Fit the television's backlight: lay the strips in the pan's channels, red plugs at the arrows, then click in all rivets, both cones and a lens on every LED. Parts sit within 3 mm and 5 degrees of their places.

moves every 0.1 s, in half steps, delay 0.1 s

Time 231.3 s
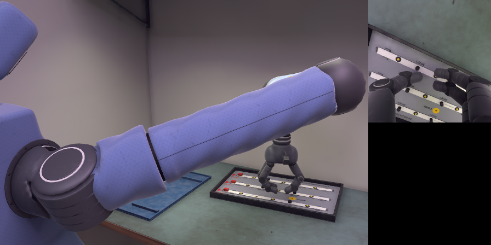C515 R579647554500600500401500511020t500475664i515519660m485518660e577535447

R396490529499486502500e486492542
R396496529499484502500e483492545
R396496531500482500500e482494549
R396496531500480500500e479492552
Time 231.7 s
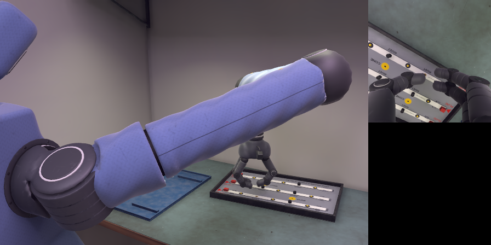C515 R557645561500600500400500500016t500480659i515519660m485518660e573532455

R396498529499480502500e479494552
R394498529499480502500e477496554
R398498530499480502500e474496557
R398498530499480502500e471494558
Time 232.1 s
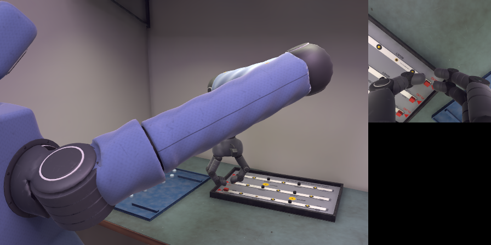C515 R534645568500600500401500485016t500480659i515519660m485518660e568529467

R396496531502480501500e469494560
R396496529502480501500e464496563
R396498529500480500500e462498564
R396498529499480502500e460498564
